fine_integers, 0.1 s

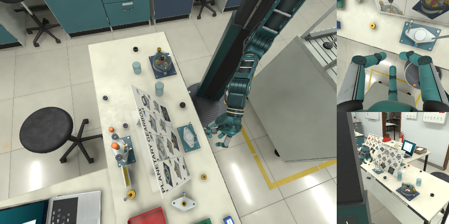R 534 -68 135, 35 -5 -94, -90 -29 -32, 36, tips 0 -26 152, 23 13 152, -23 13 153. Base. Camera 734 -273 787, -37 -4 -93, -27 96 6
53438,-6766,13513,-23511,17551,-4637,3573,0,-2623,15224,2255,1302,15227,-2272,1312,15262,0,0,0

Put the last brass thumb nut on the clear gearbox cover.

53410,-6763,13519,-23517,17553,-4624,3523,0,-2632,15223,2288,1290,15189,-2289,1306,15270,5396,5,21
